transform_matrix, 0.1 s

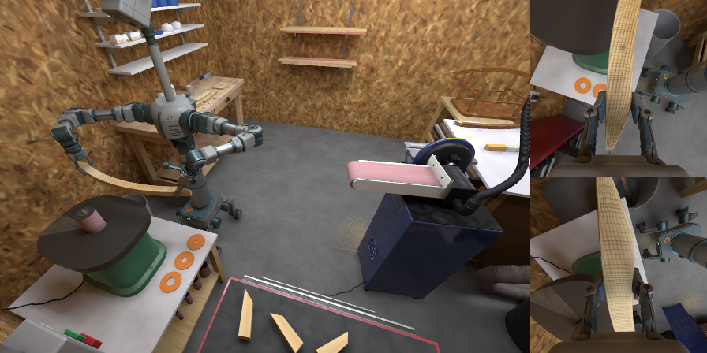R 464 -259 1043, 1 1 -100, -96 27 0, 37. L 445 304 1050, 19 -54 -82, -95 -32 -1, 37. Base. Camera 991 943 1764, -71 -26 -66, -33 94 -2
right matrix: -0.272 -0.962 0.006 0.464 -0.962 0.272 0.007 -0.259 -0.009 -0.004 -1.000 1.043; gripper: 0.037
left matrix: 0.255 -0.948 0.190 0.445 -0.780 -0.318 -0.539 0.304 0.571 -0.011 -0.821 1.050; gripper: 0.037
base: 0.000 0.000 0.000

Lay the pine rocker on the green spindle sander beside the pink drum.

right matrix: -0.275 -0.962 0.008 0.469 -0.961 0.275 0.007 -0.260 -0.009 -0.006 -1.000 1.041; gripper: 0.000
left matrix: 0.251 -0.949 0.188 0.449 -0.782 -0.314 -0.539 0.304 0.571 -0.012 -0.821 1.049; gripper: 0.028
